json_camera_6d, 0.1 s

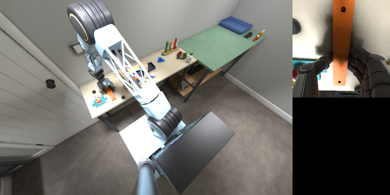R -387 -71 1007, 2 48 88, 81 -52 27, 43, tips 0 -36 176, 30 30 178, 0 31 178, -30 31 178. Base. Camera 864, 0 -50 -87
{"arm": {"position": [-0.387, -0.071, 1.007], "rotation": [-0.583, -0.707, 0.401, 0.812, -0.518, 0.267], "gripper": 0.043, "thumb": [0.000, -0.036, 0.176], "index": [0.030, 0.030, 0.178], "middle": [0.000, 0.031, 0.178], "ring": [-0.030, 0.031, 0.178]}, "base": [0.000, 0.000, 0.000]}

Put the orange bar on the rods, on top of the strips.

{"arm": {"position": [-0.386, -0.071, 1.009], "rotation": [-0.582, -0.707, 0.401, 0.812, -0.521, 0.261], "gripper": 0.026, "thumb": [0.000, -0.004, 0.164], "index": [0.030, 0.014, 0.174], "middle": [0.000, 0.015, 0.173], "ring": [-0.030, 0.015, 0.173]}, "base": [0.000, 0.000, 0.000]}
